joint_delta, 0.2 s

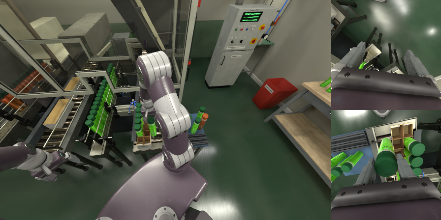R joints 17 20 13 122 1 27 21, 357 -274 402, -4 2 -100, 63 78 -1, 51. L joints 4 14 21 107 0 38 -4, 411 213 441, 0 0 -100, 0 100 0, 94. Torso joints 977. Base. Head -45 52. Camera -4 -54 1041, 43 -43 -79, -71 -71 0

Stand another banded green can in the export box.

R402500501495520502580490 L501500500500501500499500 B500500500
